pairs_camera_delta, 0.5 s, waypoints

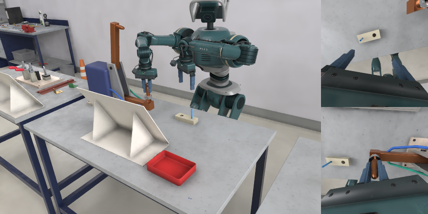R -70 -90 1449, 7 90 43, -93 -10 35, 19. L 137 -122 1407, 6 89 45, -42 -38 82, 110. Base. Camera 710, -6 -90 -44

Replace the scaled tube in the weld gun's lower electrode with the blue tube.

R: position x=-1 y=-24 z=-12 grip=-18 | L: position x=+0 y=+0 z=+0 grip=-38
